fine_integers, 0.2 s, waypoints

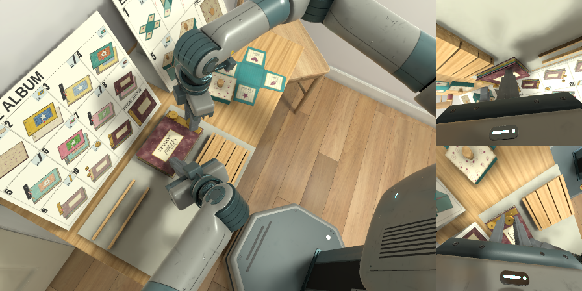R 612 -56 70, 0 0 -100, -80 60 0, 24. L 586 63 49, 65 -30 -70, 43 90 0, 0. Base. Camera 433 277 732, 11 -42 -90, -86 -50 13
61162,-5574,6994,-13961,28138,38,2373,58632,6274,4907,5174,22996,-2137,0,0,0,0

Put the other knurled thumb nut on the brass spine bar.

60989,-6033,6849,-14090,28086,39,30,58591,6325,4479,5187,23104,-2125,35,2,18,0
